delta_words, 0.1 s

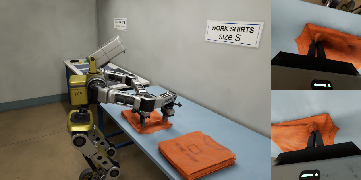R 223 683 1264, -13 97 22, 44 25 -86, 5. L 63 684 1189, -2 100 3, -46 -3 89, 8. Base. Camera 724, 1 34 94, 100 -2 0

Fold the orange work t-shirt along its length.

R right 1 down 6 near 2 tipnear 2 tipright 1 close 1 L right 1 down 5 near 3 tipnear 1 ccw 1 tipright 1 close 1 B500500500
